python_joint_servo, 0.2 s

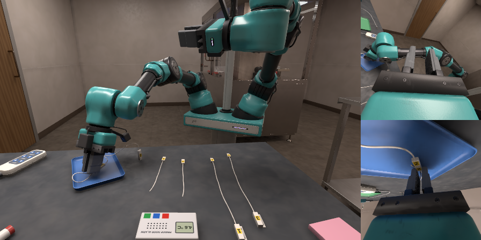R joints -8 74 37 -28 50 18, 929 -175 28, 40 0 -92, 1 100 0, 9. L joints -6 50 45 71 87 109, 757 39 376, -7 -100 1, -92 7 38, 26. Camera 1257 252 323, -86 -40 -31, -42 91 0
right.servo_j([-0.131, 1.289, 0.647, -0.494, 0.880, 0.320])
right.gripper.move(0.009)
left.servo_j([-0.107, 0.877, 0.785, 1.238, 1.513, 1.907])
left.gripper.move(0.026)

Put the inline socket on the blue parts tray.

right.servo_j([-0.129, 1.292, 0.649, -0.495, 0.875, 0.321])
right.gripper.move(0.000)
